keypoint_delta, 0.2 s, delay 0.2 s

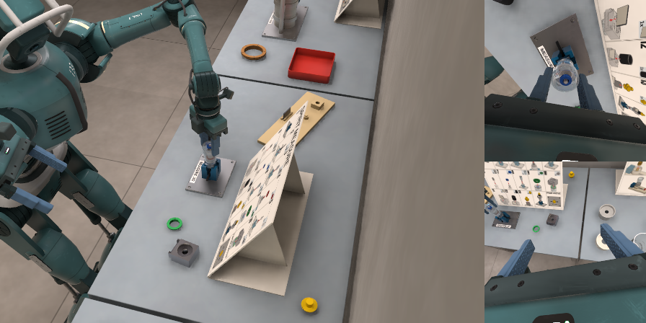R -369 749 695, 74 67 -2, 4 -8 -100, 110. L -84 974 1054, 1 100 0, 62 -1 -78, 41. Base. Camera 1092, 0 70 71, 100 -1 0

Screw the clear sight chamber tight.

R500500500 L499500501459500492544500507 B500500500
